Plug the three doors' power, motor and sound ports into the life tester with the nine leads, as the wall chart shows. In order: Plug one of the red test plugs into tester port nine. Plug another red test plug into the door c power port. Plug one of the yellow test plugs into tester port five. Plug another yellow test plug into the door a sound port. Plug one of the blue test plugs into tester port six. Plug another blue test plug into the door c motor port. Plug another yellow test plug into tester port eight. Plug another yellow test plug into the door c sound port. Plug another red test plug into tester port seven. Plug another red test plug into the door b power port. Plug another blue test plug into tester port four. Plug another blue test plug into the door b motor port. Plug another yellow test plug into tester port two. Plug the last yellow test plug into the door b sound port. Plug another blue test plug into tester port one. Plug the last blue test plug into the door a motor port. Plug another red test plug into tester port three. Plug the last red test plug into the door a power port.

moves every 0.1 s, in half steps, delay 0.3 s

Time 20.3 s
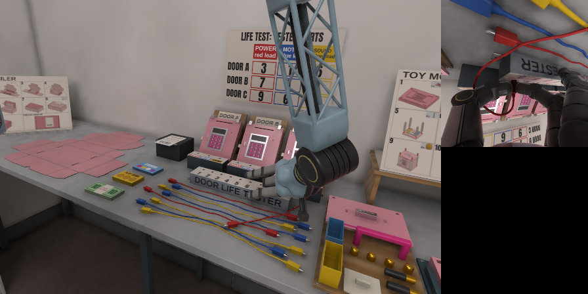C520 R552588412497565576400495500004t500484658i530595676m500512660r470602674e505438347

R500496500t500515491i500499501m500477485
Rt500512493i500498501m500480488
Rt500514491i500499501m500478485
Rt500515490m500476483
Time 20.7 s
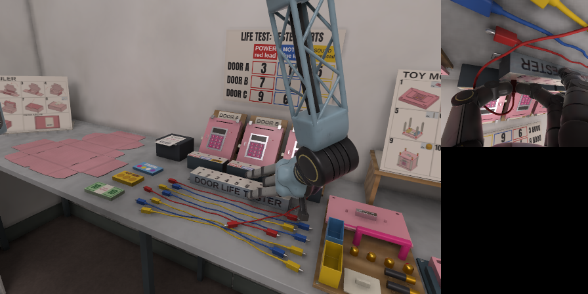C520 R552588412497565576400495500004t500484658i530595676m500512661r470602674e505438347

Rt500512492m500481487r500504497
Rt500504498m500493497r500502499
Rt500499500m500500501r500501500
R500500500m500501500
Rt500498500
Rm500502499r500499500
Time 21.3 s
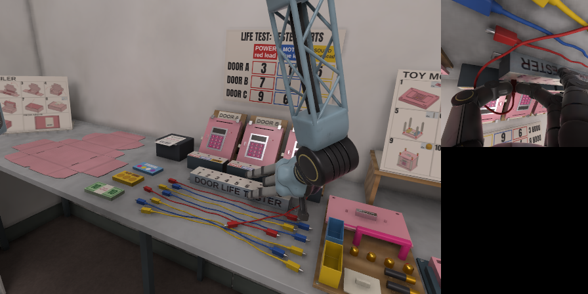C520 R552588412497565576400495500004t500484658i530594677m500512661r470602674e505437347

Rt500496500i500505497m500505500r500504498
R501498494t500494500i500514493m500508500r500511493
R500492490i500520489r500515490
R500480477i500518489r500510493
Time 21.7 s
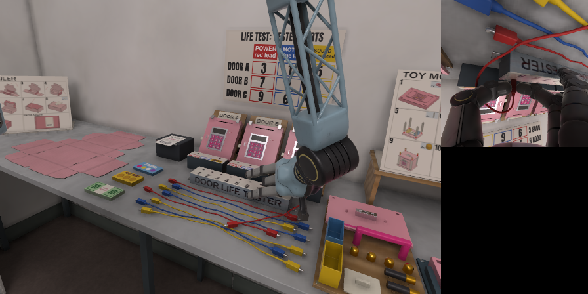C520 R552588412497565576400495500009t500482658i530595676m500514661r470602674e505438347

R497470467497502500500i500515489m500501499r500507494
R491468462490504500500i500510492r500506495
R482472463484506502500i500508493
R475480467477510503500i500504496r500506495
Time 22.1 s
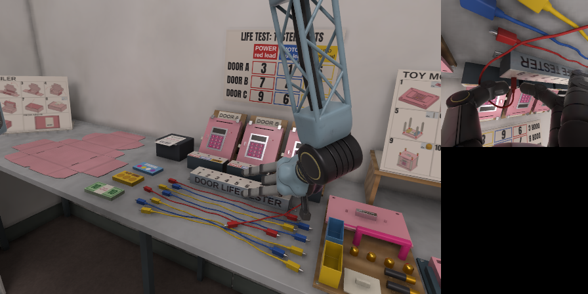C520 R552584407498565576400496501020t500477658i530617664m500520661r470616665e504433345

R469488469470512503500t500501500i500502498r500505496
R464492472464512505500r500505496
R462494473463514508500i500501499r500505496
R465494474463514508500r500504496
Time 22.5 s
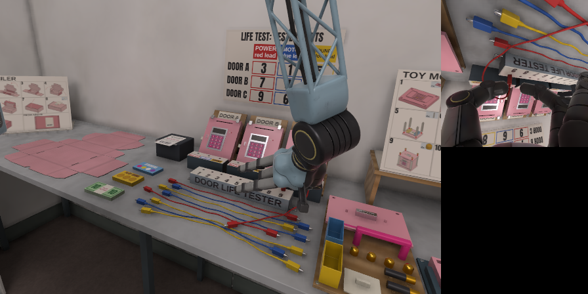C520 R547580399502576565401495509020t500477658i530624658m500520660r470619662e496422347

R465492474463514508500
R465494474463514508500
R465496474464514509500
R465496471464514512500
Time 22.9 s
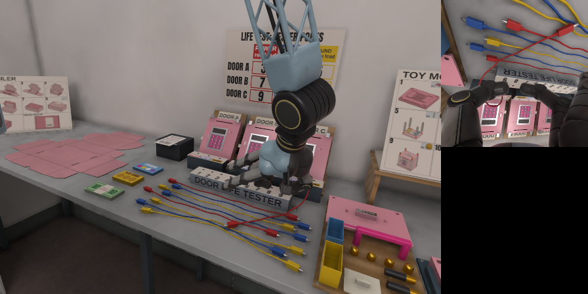C520 R539579393502590543402493520019t500478658i530624657m500520660r470624658e484413352

R467496473464514512500
R468496474466512511500
R472498476468512511500
R478498481476508511500
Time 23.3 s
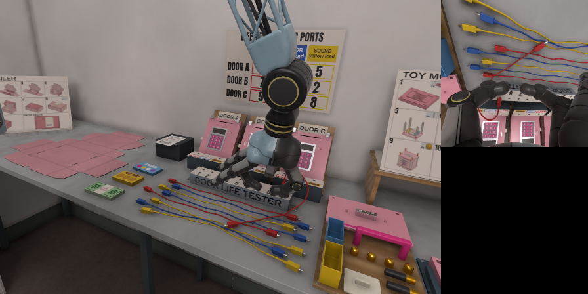C520 R532578387498598520406492532019t500478658i530625657m500520660r470625657e468413363

R486500488483506508500
R495500494
hold
hold
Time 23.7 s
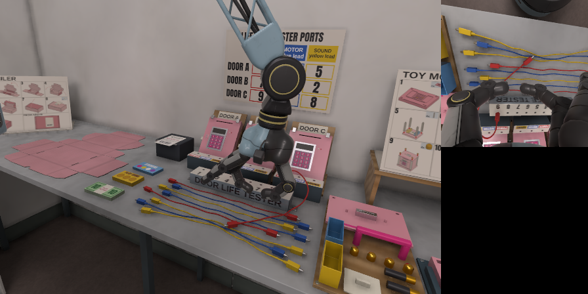C520 R527577383492600504409491540019t500478658i530625657m500520660r470625657e459418372

hold
hold
R497502500494504502500
R496506501489508506500
R492512503484512509500
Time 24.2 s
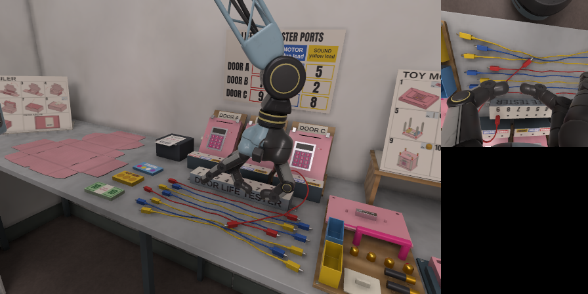C520 R527577382492600502409491540019t500478658i530625657m500520660r470625657e458419373

R492516503480518513500
R491518502475522517500
R488522504473522518500
R490522503475522519500
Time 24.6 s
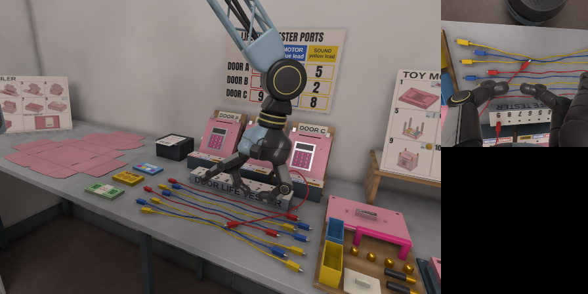C520 R525579382485599493414491549019t500478658i530625657m500520660r470625657e456427378

R491522502476524521500
R493522500477524523500
R491522502478522524500
R491522502481522525500
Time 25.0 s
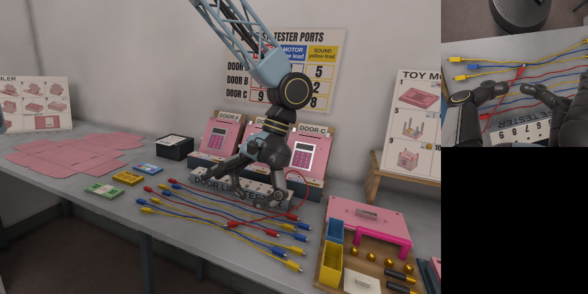C520 R523583383469593478425490565019t500478658i530625657m500520660r470625657e458442384

R491522502482524526500
R492520499485522526500
R492520499487520525500
R494516499490516520500
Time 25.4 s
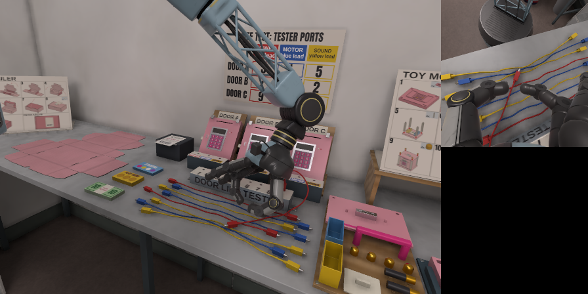C520 R520588383450582472439490579019t500478658i530625657m500520660r470625657e468457384

R497510500494510512500
R497504500498506507500
hold
hold
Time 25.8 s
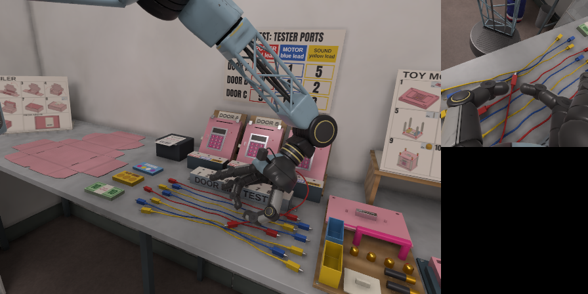C520 R519591383436572472449489585019t500478658i530625657m500520660r470625657e475465382

hold
R490510497503500498500
R484522495505502494500
R480530493504502492500
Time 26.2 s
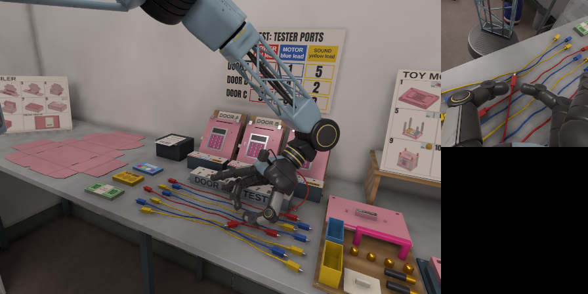C520 R518591383434570473451488586019t500478658i530625657m500520660r470625657e477467381

R481530492504502492500
R486526495
R494514499
R500508500
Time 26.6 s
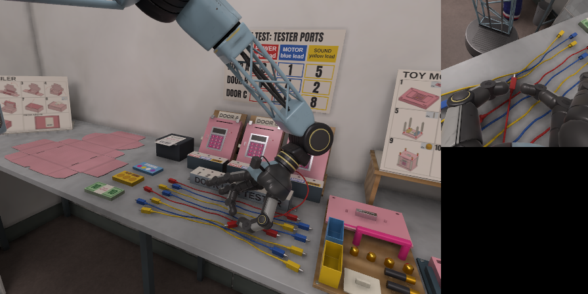C520 R514597382437574476452488587019t500478658i530625657m500520660r470625657e474466383

Rt500499500
R500504503t500499501
R500504503
Rt500501501m500499500
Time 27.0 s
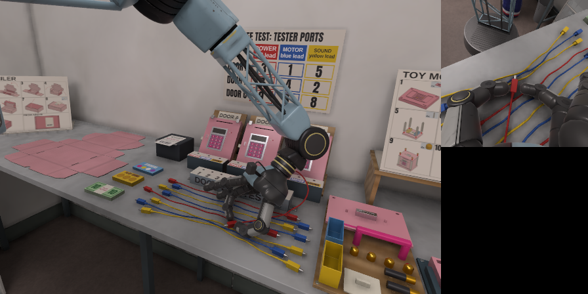C520 R514599381438575476452488587019t500478657i530625657m500520660r470625657e474467383

R501504502t500504501m500495500
R502502503500498503500
Rt500504500m500495500
Rt500504500m500495500
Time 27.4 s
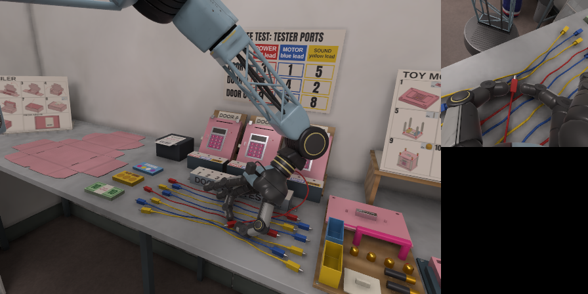C520 R514599381438575476452488587017t500479657i530625657m500519660r470625657e473467383

Rm500495500
R498504501501500502500t500501499m500496498r500499501
Rt500508496i500494505m500486492r500495505
R498500501t500513493i500493506m500478486r500493506
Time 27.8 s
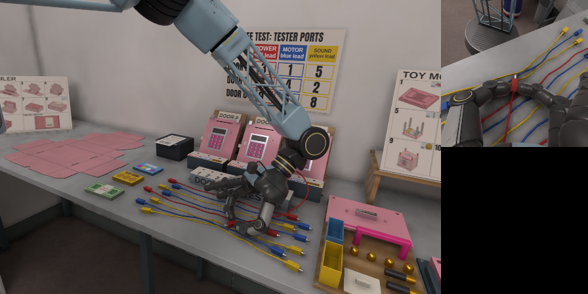C520 R514599382438574475451488587009t500482658i530625657m500514660r470625657e474468383

R500488500t500515492i500492506m500476484r500493506
R500474497t500515492i500492506m500477485r500492506
R502464496i500492506r500492506
R502466496i500492505r500492506
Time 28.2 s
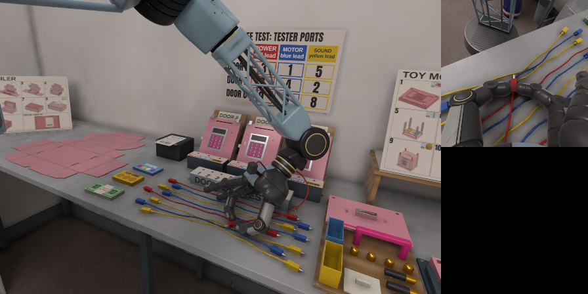C520 R514598382437574475452488587006t500483657i530618662m500512659r470619662e474467383

R500480497i500492505r500492505
Ri500492505r500492505
Ri500492505r500493504
R502500499i500492505r500493504
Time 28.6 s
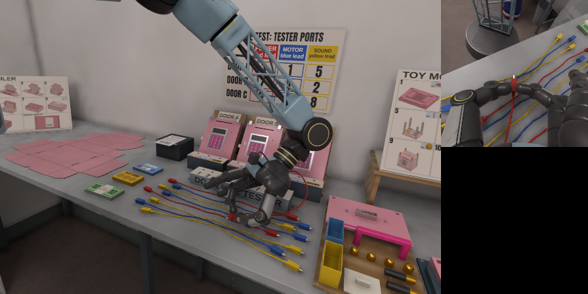C520 R514592381437574476452488587005t500483657i530608669m500512659r470609669e473462383

Ri500492504r500494503
hold
Rr500496502
hold
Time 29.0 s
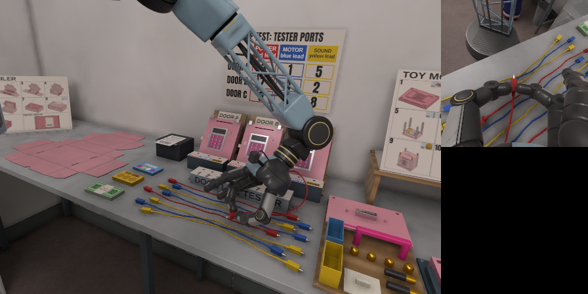C520 R514592381437574475452488587005t500483657i530599675m500512659r470601674e473462383

hold
R505496504502498496500
R511490512506494491500
R516482521510490483500
R522478529513488478500
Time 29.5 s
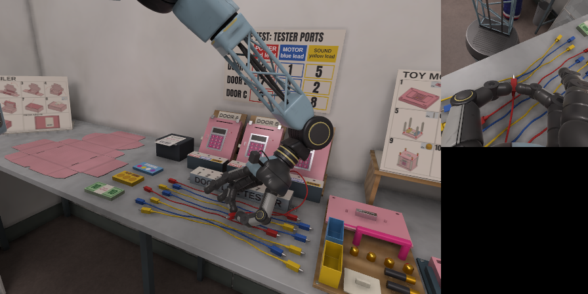C520 R515592381438575475451488586005t500483657i530596676m500512659r470597676e473462383

R524474535517484472500
R527476535518482471500
R528474537519482473500
R529474535519484473500
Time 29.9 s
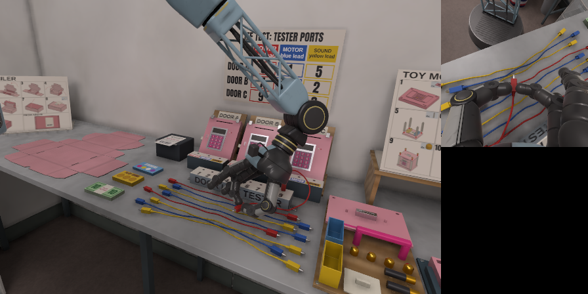C520 R520588387452585478442488580005t500483657i530596676m500512659r470597676e466454385

R527474535522484473500
R527474535522482473500
R527474535523482475500
R528474534525482476500
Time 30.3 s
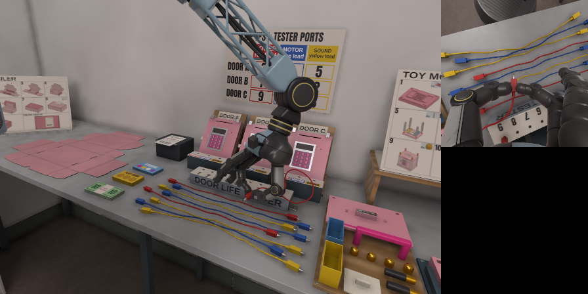C520 R526582395472595487430490571005t500483657i530596676m500512659r470597676e458443385

R528474534526482478500
R528476534526482478500e504444472
R528476534527482479500
R530476533528482481500
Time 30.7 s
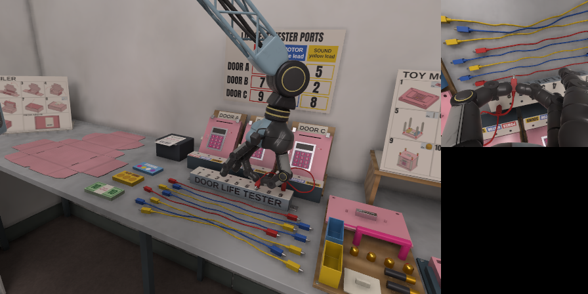C520 R533577403490599501419491558005t500483657i530596676m500512659r470597676e454432382

R530476533528482481500
R528476534530482483500
R529478535531482484500
R531480531532482486500
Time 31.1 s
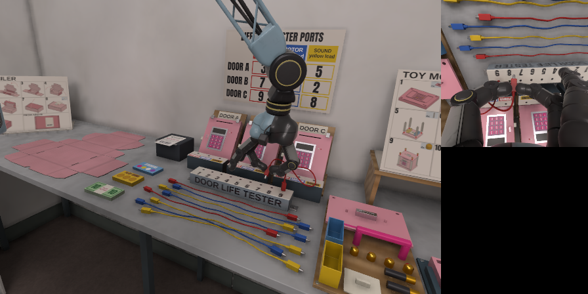C520 R540572411503598520411493545005t500483657i530596676m500512659r470597676e459422374

R531482531533482487500
R533484533534482489500
R531488534533482490500
R533488533533480490500
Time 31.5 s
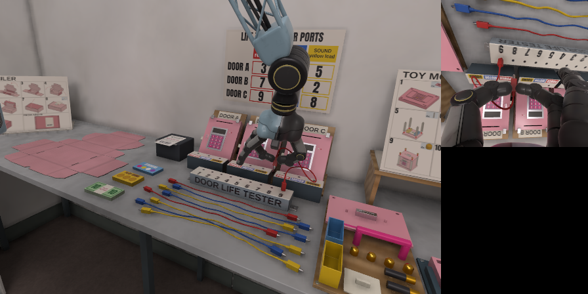C520 R546568419509590542405495532005t500483657i530596676m500512659r470597676e471415363

R531490534534480492500
R533494533535482493500
R529508528531484494500
R523524520523488497500
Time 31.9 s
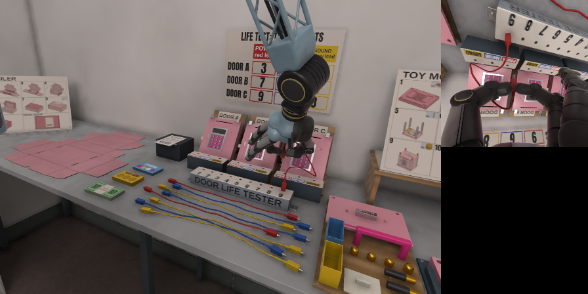C520 R553565426508578562401496517005t500483657i530596676m500512659r470597676e484418355

R512546513516492501500
R505560506510496500500
R501554502
R500534500
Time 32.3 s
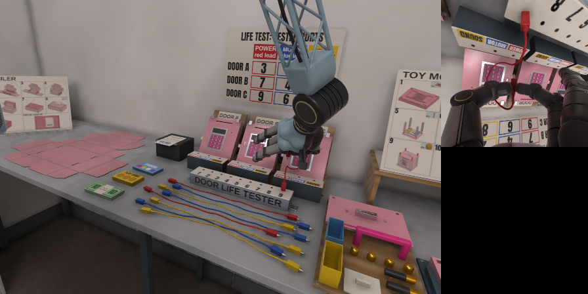C520 R557570431503567574400496507005t500483657i530596676m500512659r470597676e494428353

R499516498
R499508498
hold
hold
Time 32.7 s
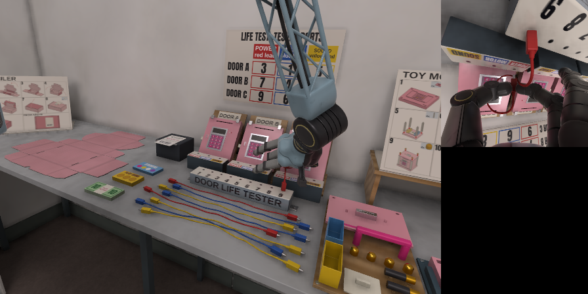C520 R557579431503565576400497506005t500483657i530596676m500512659r470597676e498435354

hold
R500504507
R501510512500502500500
R500516510
R499518506
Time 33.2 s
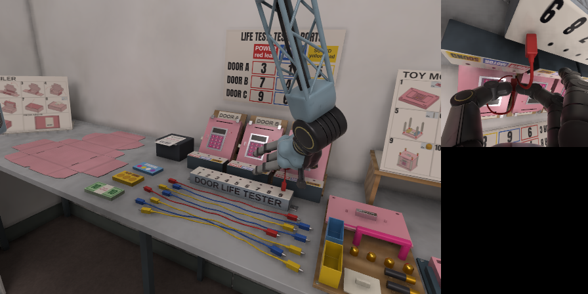C520 R557579432503565576400497507005t500483657i530596676m500512659r470597676e498436355

R498516501
R500512500
hold
hold
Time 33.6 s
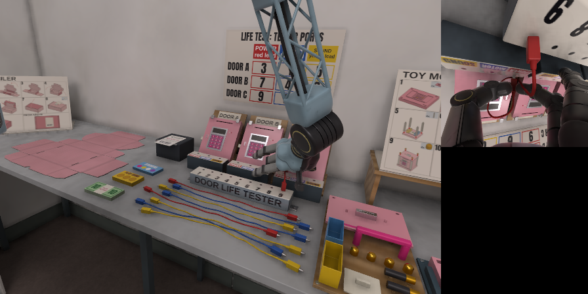C520 R558582434503565576400497507005t500484657i530596676m500512659r470597676e498438356

hold
R499512498
R499514498
hold
hold
